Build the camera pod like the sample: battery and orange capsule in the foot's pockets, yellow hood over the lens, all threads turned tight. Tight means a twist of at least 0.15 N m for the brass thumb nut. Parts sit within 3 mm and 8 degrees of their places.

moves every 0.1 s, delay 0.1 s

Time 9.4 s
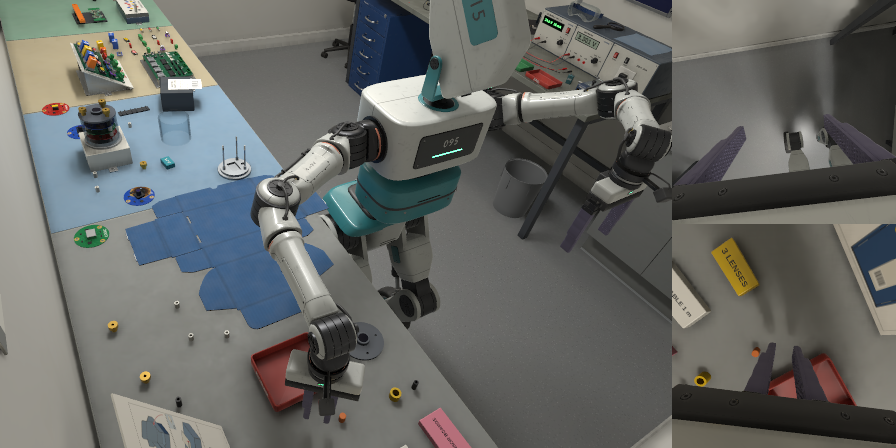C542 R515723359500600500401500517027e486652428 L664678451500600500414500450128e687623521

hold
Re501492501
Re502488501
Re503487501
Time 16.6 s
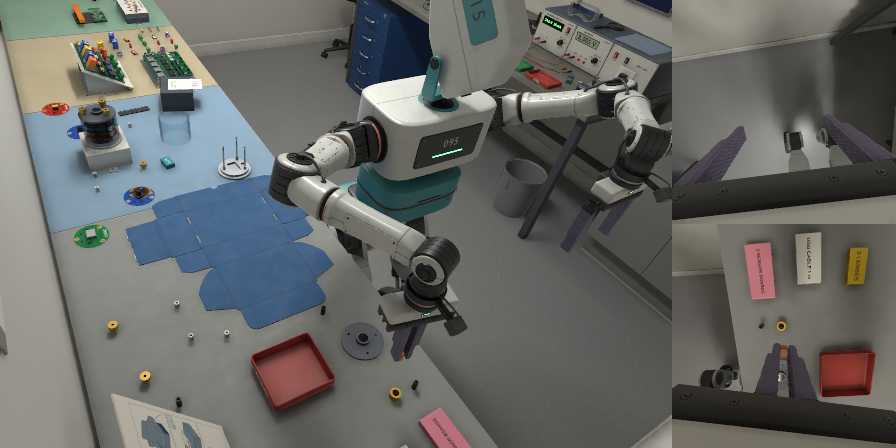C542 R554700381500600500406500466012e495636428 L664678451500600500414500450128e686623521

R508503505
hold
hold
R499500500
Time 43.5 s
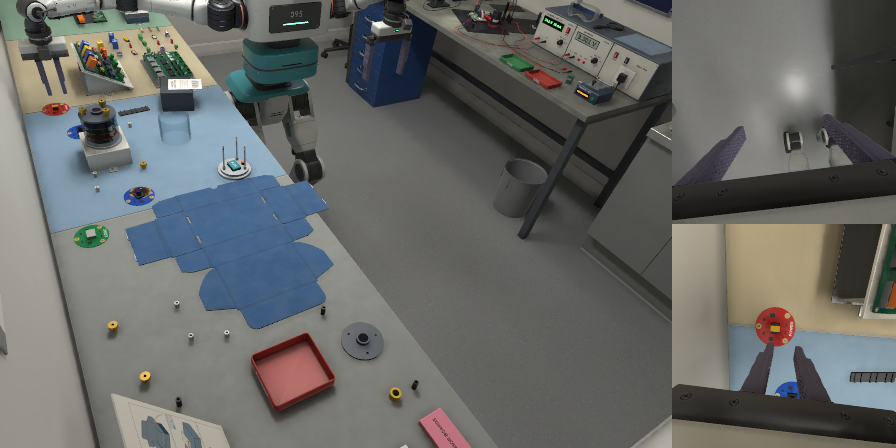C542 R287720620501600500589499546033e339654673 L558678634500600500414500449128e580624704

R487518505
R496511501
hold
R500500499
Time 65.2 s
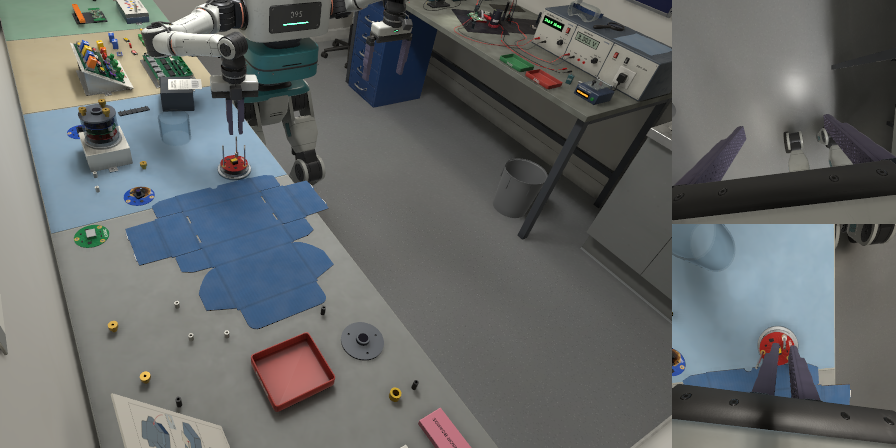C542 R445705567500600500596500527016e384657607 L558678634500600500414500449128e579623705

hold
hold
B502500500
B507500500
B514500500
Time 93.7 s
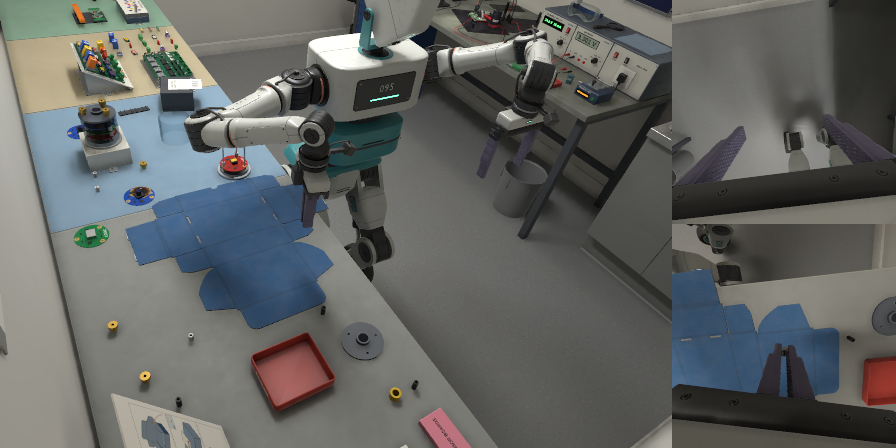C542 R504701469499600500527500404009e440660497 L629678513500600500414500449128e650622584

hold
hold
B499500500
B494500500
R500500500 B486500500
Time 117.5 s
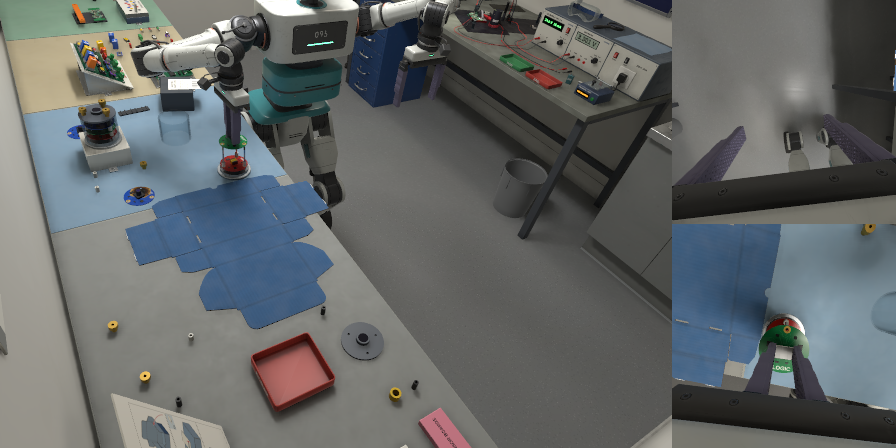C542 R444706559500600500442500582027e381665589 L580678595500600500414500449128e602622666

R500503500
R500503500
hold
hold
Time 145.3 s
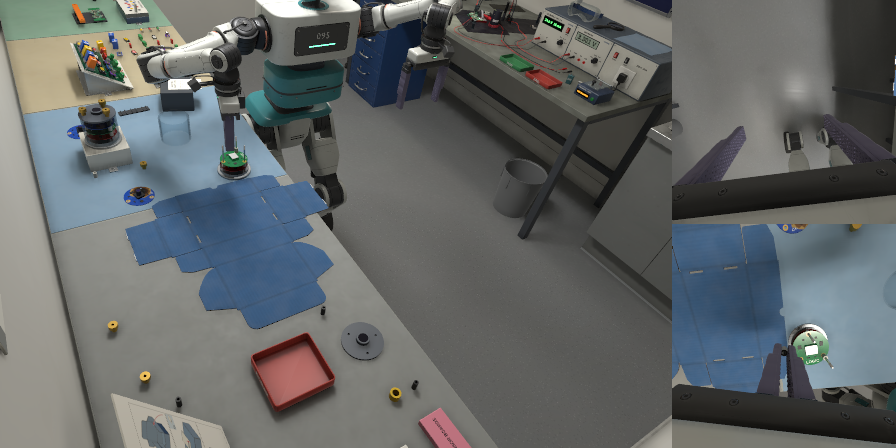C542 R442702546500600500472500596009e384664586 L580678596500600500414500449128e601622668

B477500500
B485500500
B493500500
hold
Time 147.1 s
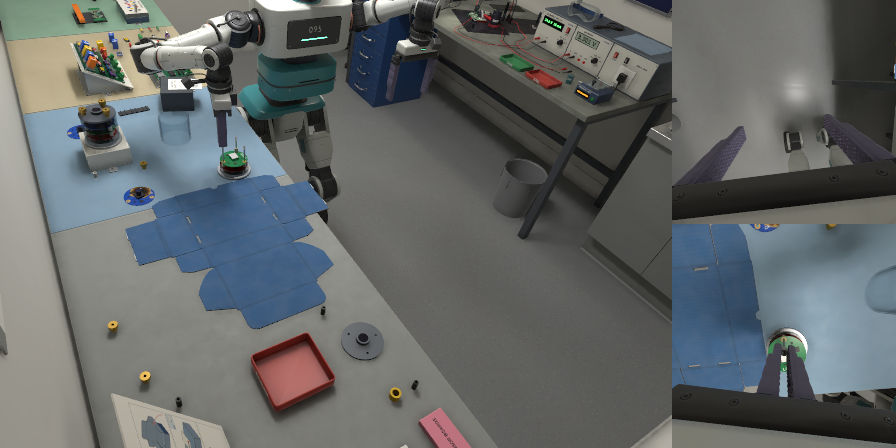C542 R437707554500600500472500596009e379665594 L575678604500600500414500449128e597622675

hold
R500508500
R500517500
R500526500
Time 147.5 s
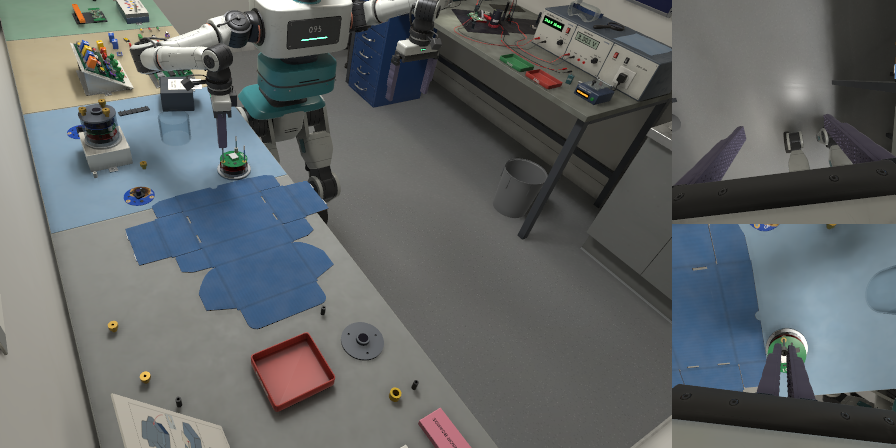C542 R437710554500600500472500596009e378665595 L575678604500600500414500449128e597622675

R500529500
R500523500
R500513500500500500510
R500506500500500500507
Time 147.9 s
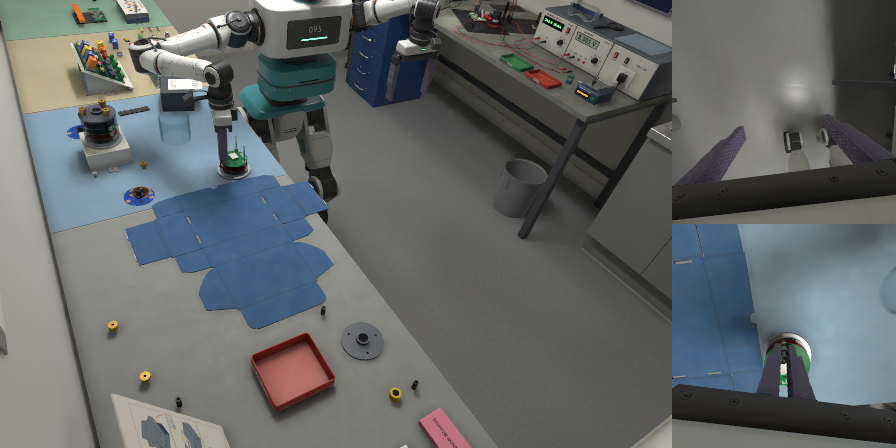C542 R437720554500600500472500596009e377666597 L575678604500600500414500449128e597622675

hold
hold
hold
hold
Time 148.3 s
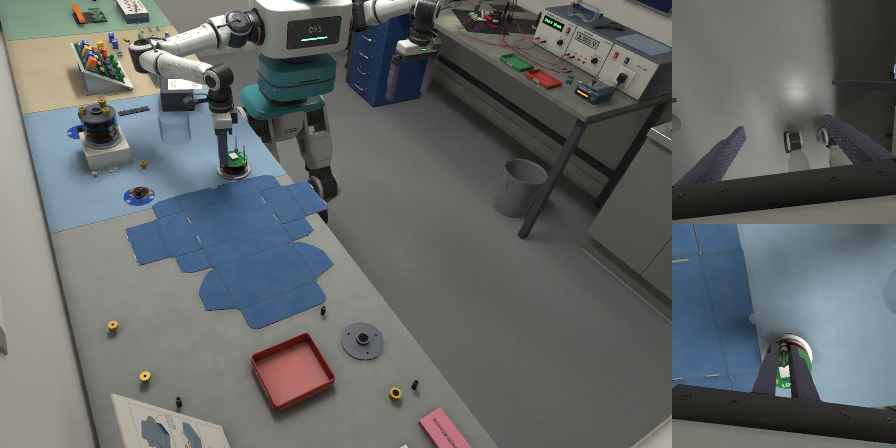C542 R437721554500600500472500596016e377666597 L575678604500600500414500449128e597622675

hold
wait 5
R500492499
R500482499
R500469500
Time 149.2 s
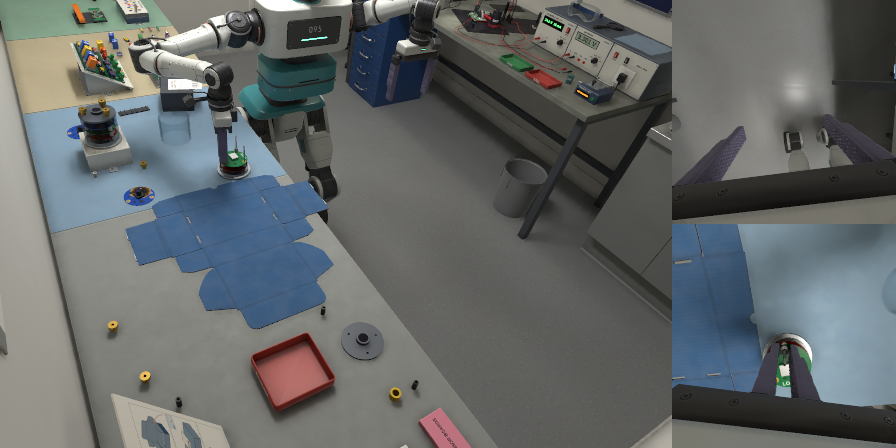C542 R437717553500600500472500596016e377665596 L575678604500600500414500449128e597622675

R498460500500502500500
R489467495500509500500
R479480489501515500500
R472489486501518500500
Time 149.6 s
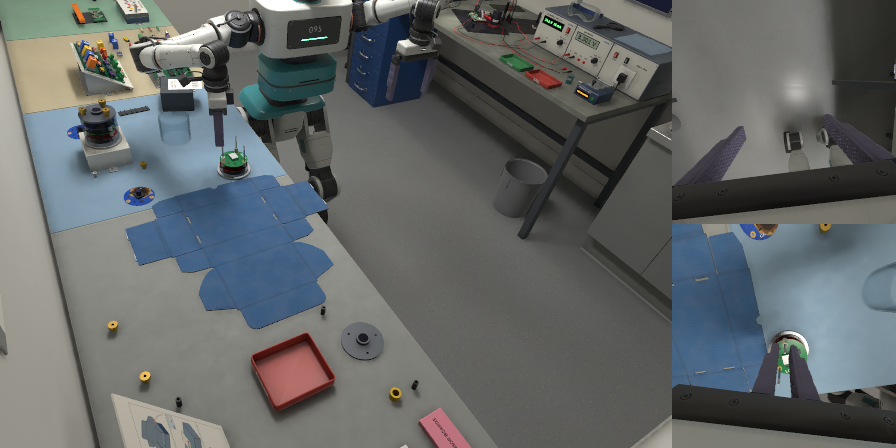C542 R433704551500600500485500599016e378664595 L575678604500600500414500449128e597622675

R469493486500518500508
R468496487500518501500
R468498487500518501500
R468499488499518501500
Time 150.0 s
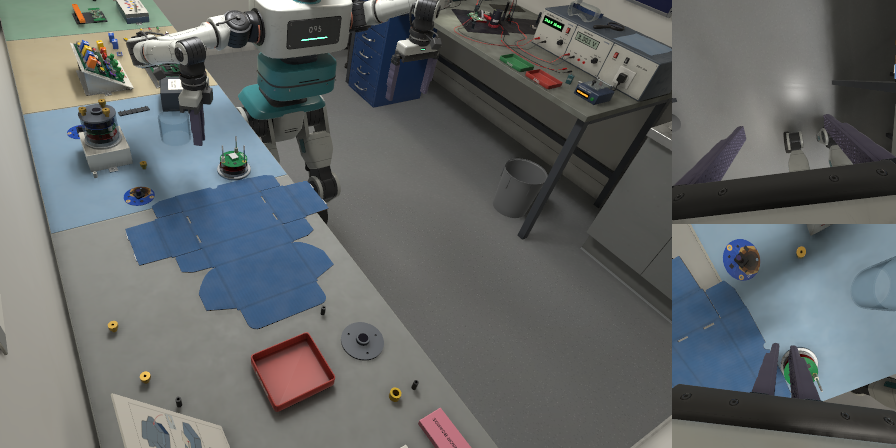C542 R419702544500600501512499599018e375661598 L575678604500600500414500449128e597622675

R468499489499518500500
R468500489500518500500
R468501489500517501500
R467502490500517501500
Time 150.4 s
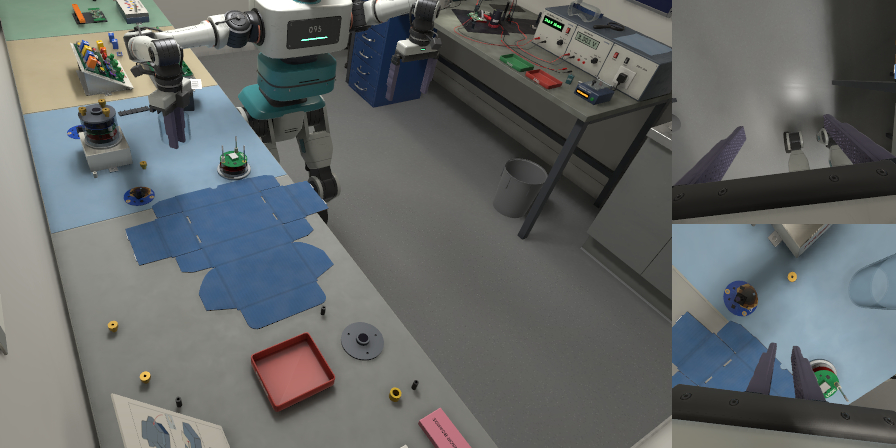C542 R405702539500600500539500592024e372660601 L575678604500600500414500449128e597622675

R467502492499518500500
R467503492499518500500
R466503493500518501500
R467504494500518501500
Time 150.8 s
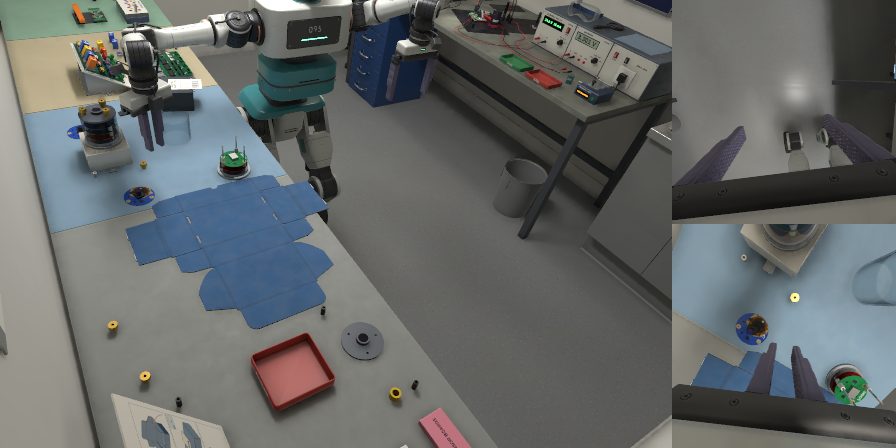C542 R390703535500600500563500578024e371658604 L575678604500600500414500449128e597622675

R467505495500518500500
R466506496500517500500
R467507496500517501500
R467508497499518501500
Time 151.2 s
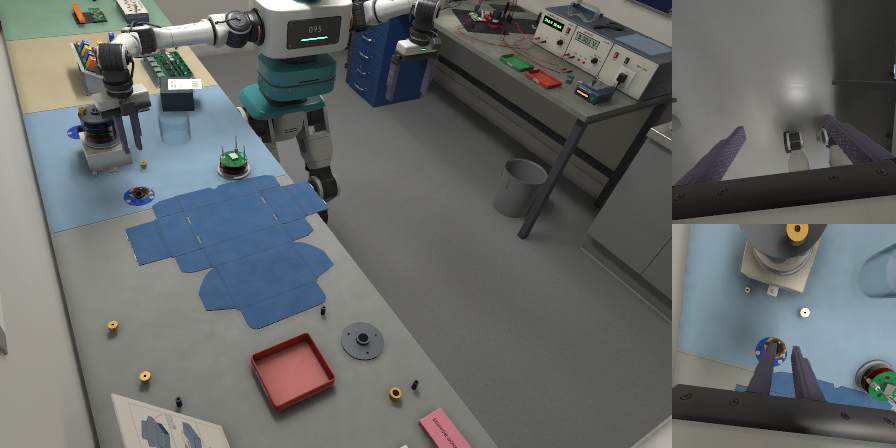C542 R376705532501600501581499558024e370658604 L575678604500600500414500449128e597622675

R467509498499518501500
R467509500500518501500
R469511501500518500500
R470514502500518500500
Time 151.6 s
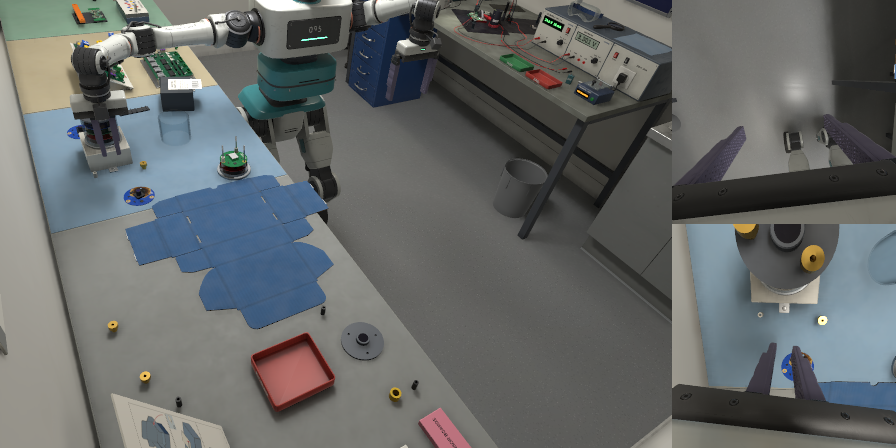C542 R361710532501600500594499533024e370658605 L575678604500600500414500449128e597622675

R470516504500517501500
R472521505500514501500
R476525506500510501500
R484523504499505501500
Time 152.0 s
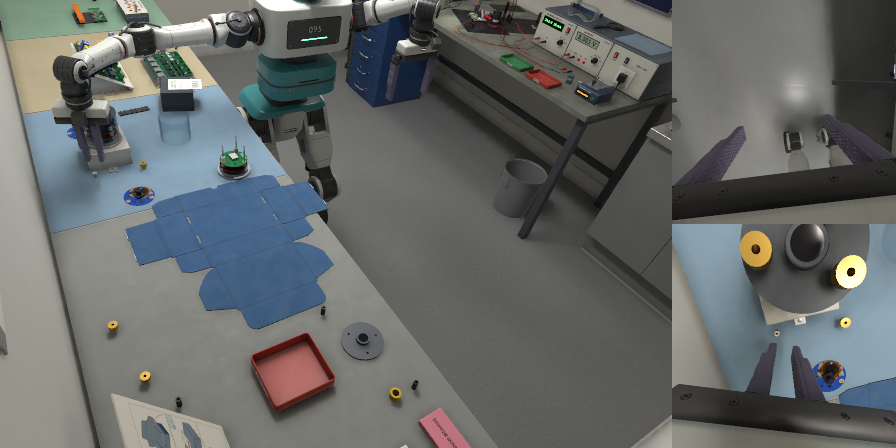C542 R349719534500600501599500512024e369658605 L575678604500600500414500449128e597622675

R492518502499502500500
R498509501
hold
hold
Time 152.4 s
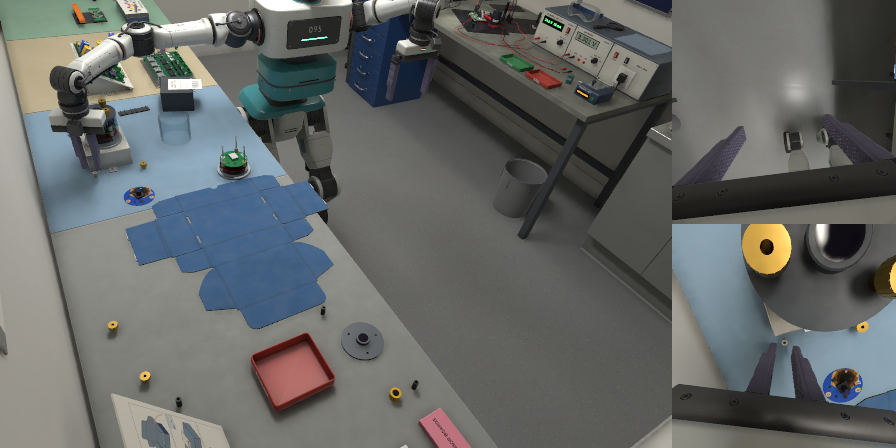C542 R347724534500600500599500510024e369658606 L575678604500600500414500449128e597622675

hold
R500502500500502501500
R499505500500504500500
R499508501500508500500
R500511502500511500500
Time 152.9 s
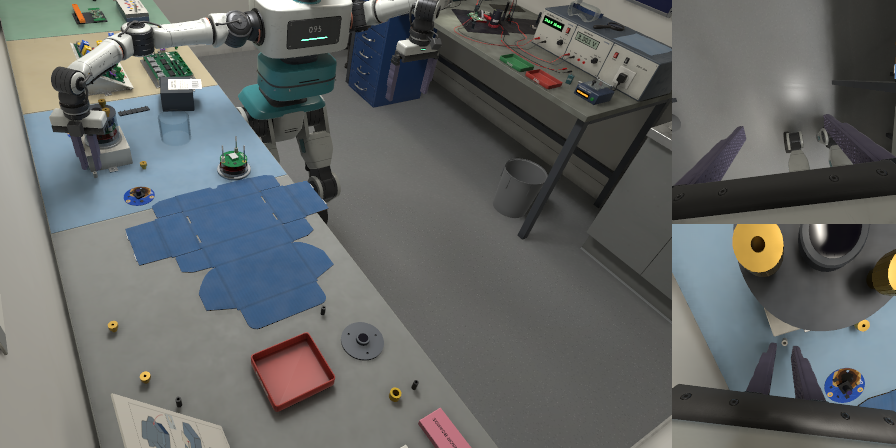C542 R347725534500600500600500506024e369657606 L575678604500600500414500449128e597622675

R500511502500509500500
R500511501500506500500
R500511500500503500500
R500510500
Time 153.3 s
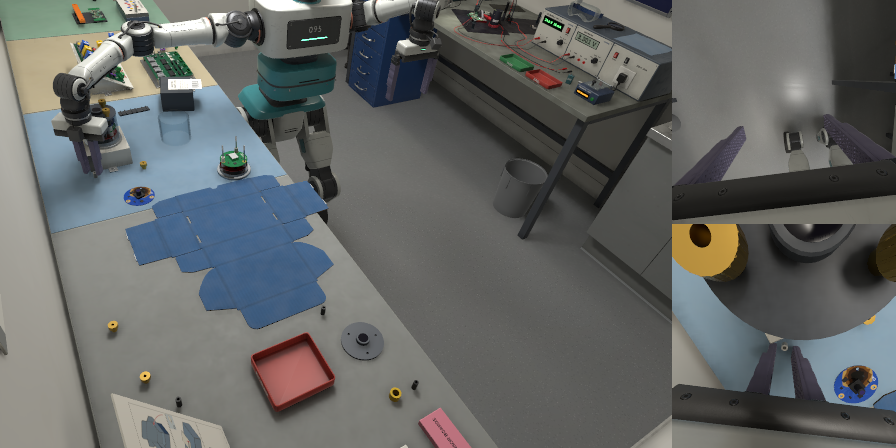C542 R347730535500600500600500493024e369658607 L575678604500600500414500449128e597622675

R499506500
R500502500
hold
R500500500500500500475
R500500500
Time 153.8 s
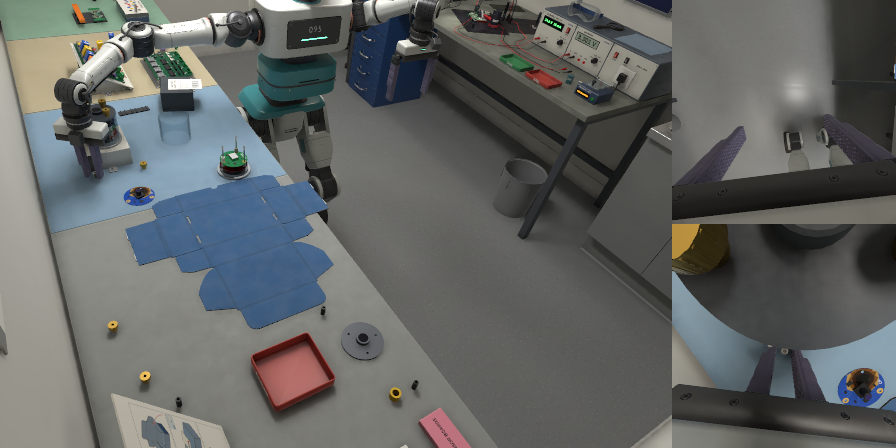C542 R347733535500600500600500493024e369658606 L575678604500600500414500449128e597622675

hold
hold
hold
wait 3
R500492500
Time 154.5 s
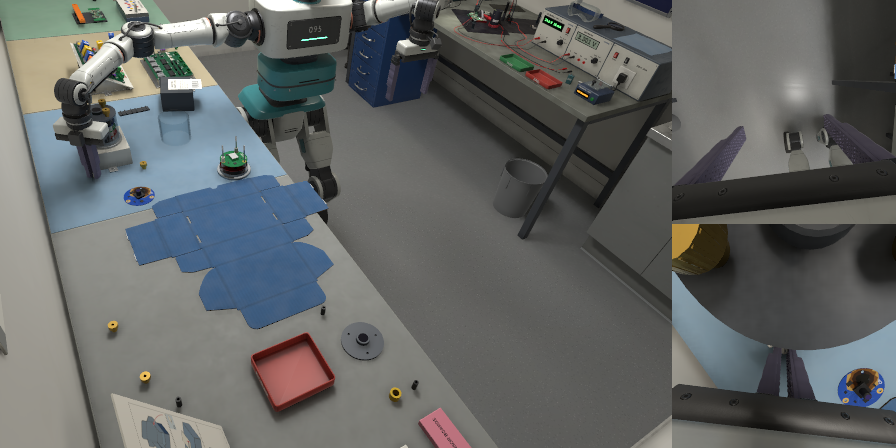C542 R347733535500600500600500493009e369658606 L575678604500600500414500449128e597622675

R501483499
R504469497500497500500
R509459493500493500500
R518458487501490500500
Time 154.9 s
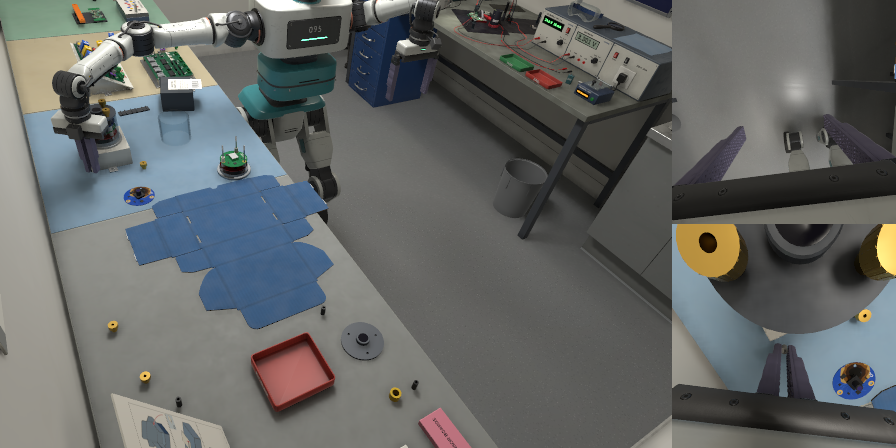C542 R348722534500600499600500497009e369658606 L575678604500600500414500449128e597622675

R528462482501489500500
R537468482500489500500
R543473484500488501500e512501483
R547479488500488500500e510501487
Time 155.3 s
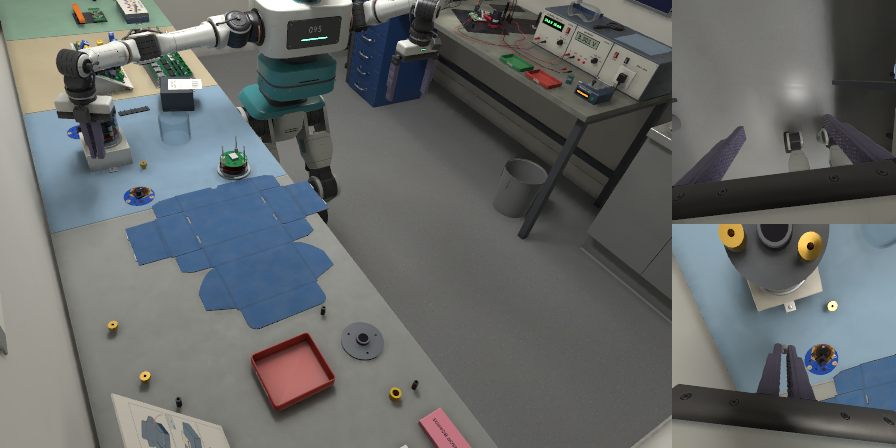C542 R362706527500600499599500513009e376661597 L575678604500600500414500449128e597622675

R551483491500489499500e508501489
R552487496501489499500
R552488501501489500500
R552491505500489500500e502498496
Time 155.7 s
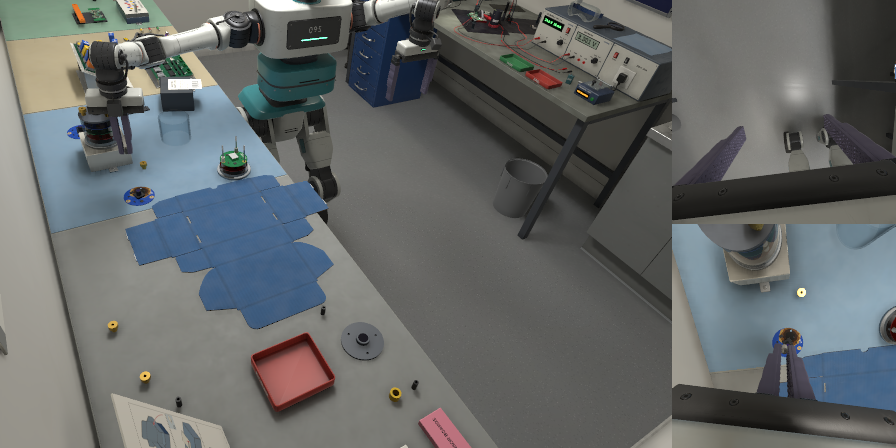C542 R384699525499600500595501530009e379662593 L575678604500600500414500449128e597622675

R552493508500489499500e500496499
R552495511500489498500e501495497
R551497513501489499500e503498496
R551498516501489499500e505499494
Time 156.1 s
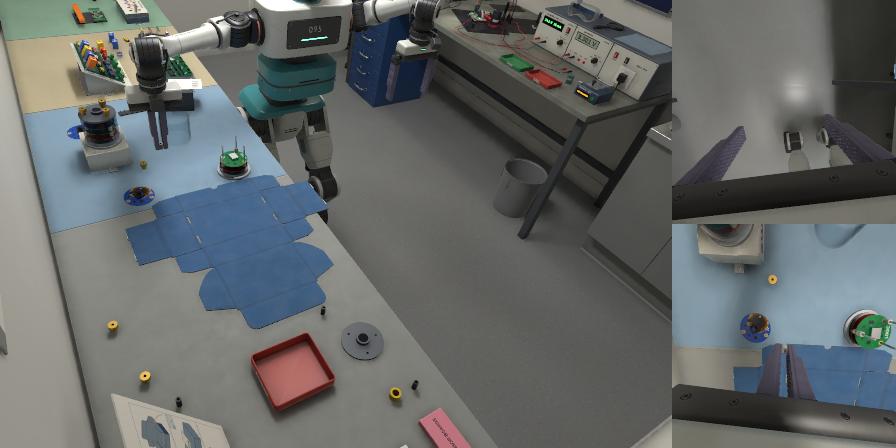C542 R407696530499600499589501546009e380660592 L575678604500600500414500449128e597622675

R551499519501489499500e506500494
R549501521500489499500
R548502522500489499500
R548503524501489499500
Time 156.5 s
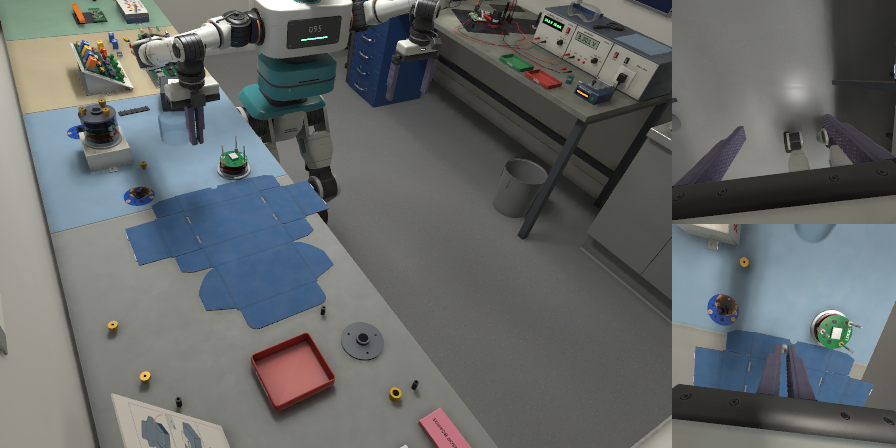C542 R428696539499600499580501560009e383660590 L575678604500600500414500449128e597622675

R546505526501489499500e510498490
R544507527501492499500e510496491
R539508525501495499500
R528510518
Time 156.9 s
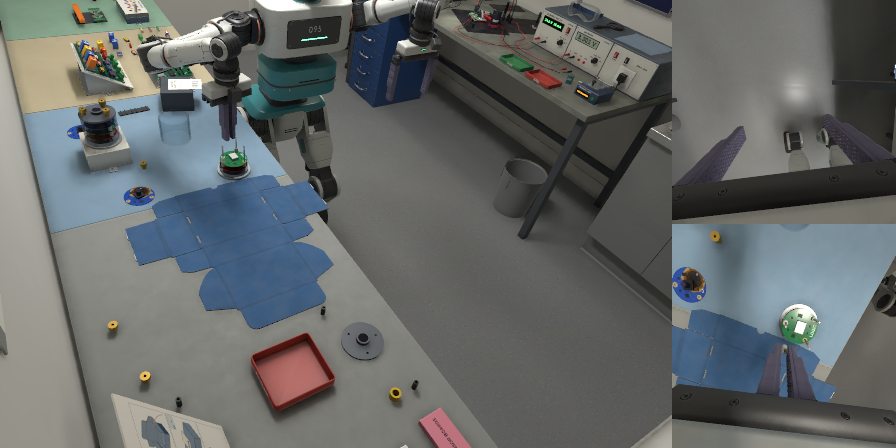C542 R448698551499600499570501571009e389660585 L575678604500600500414500449128e597622675

R516510511
R506506505
R501502502
hold
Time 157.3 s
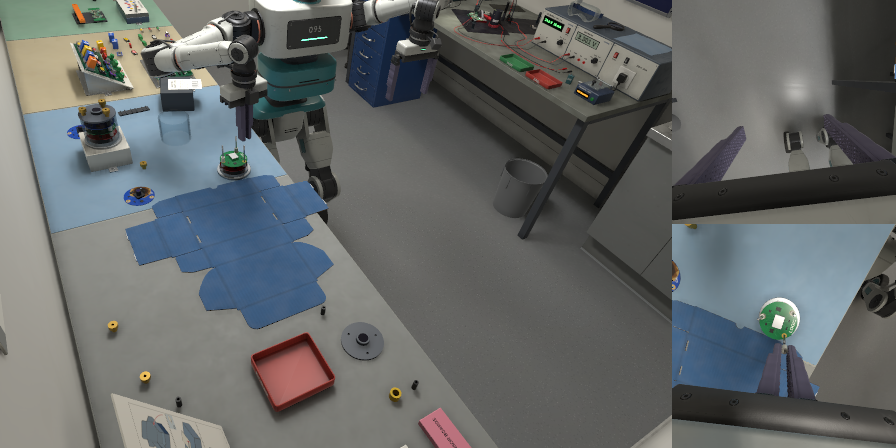C542 R454701556500600500570500572009e390661585 L575678604500600500414500449128e597622675

hold
R500506499
R499512499
R499511500
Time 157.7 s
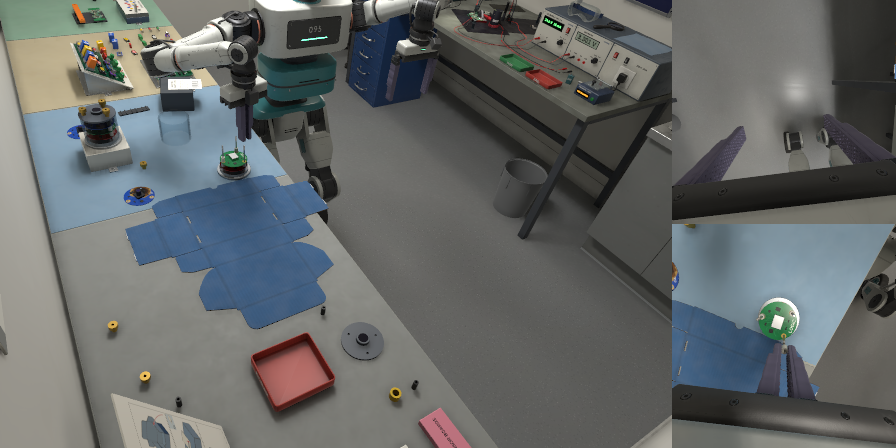C542 R454703556500600500570500572009e389662585 L575678604500600500414500449128e597622675

R500508500
R500506500
R500505499
R500503499
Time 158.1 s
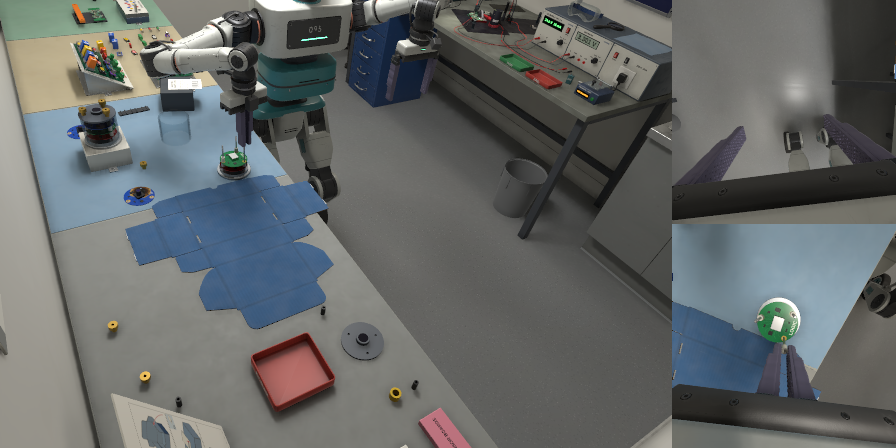C542 R453707556500600500570500572009e388663586 L575678604500600500414500449128e597622675

R500501500
hold
hold
R500508500
R500517500
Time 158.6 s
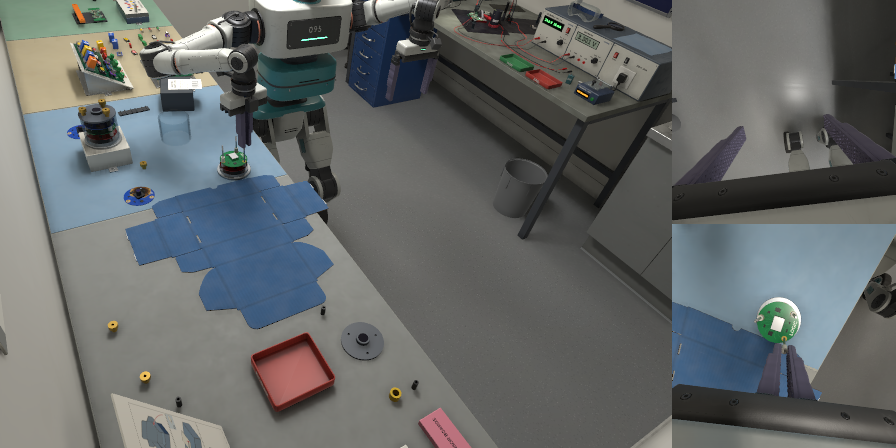C542 R453708556500600500570500572009e388663586 L575678604500600500414500449128e597622675

R500526500
R500529500
R500523500
R500513500499500500510
